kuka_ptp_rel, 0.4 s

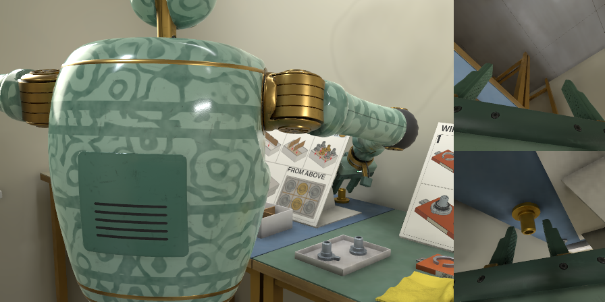R joints 78 46 -83 59 111 -48 -14, 686 -348 40, 52 31 -80, -51 86 0, 42. L joints 104 68 -106 109 117 -94 70, 452 353 96, 0 -1 -100, -1 100 -1, 110. Torso joints 297. Base. Camera -986 -300 471, 97 17 -19, 17 -99 0

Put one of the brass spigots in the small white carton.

R: PTP_REL {A1 -0.14, A2 -0.60, A3 0.28, A4 -0.92, A5 0.20, A6 0.08, A7 -0.63}
L: PTP_REL {A1 -0.03, A2 -0.02, A3 0.00, A4 -0.07, A5 0.01, A6 0.02, A7 -0.06}
